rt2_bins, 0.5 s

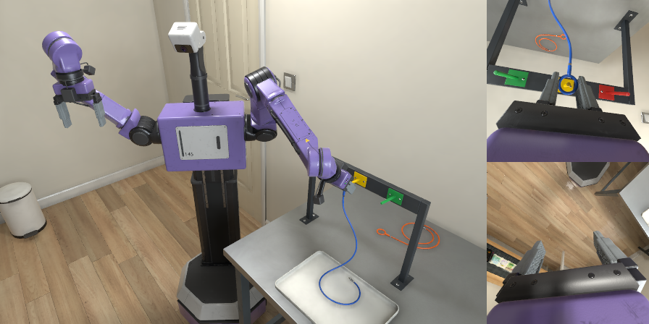R 383 -305 553, 0 0 -100, 0 100 0, 94. L 425 485 321, -44 55 -71, -78 -63 0, 35. Base. Camera 1287 186 928, -86 -2 -51, 0 100 -4

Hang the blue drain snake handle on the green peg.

0 128 128 128 128 128 128 0 194 164 130 128 128 126 195 128 128 128
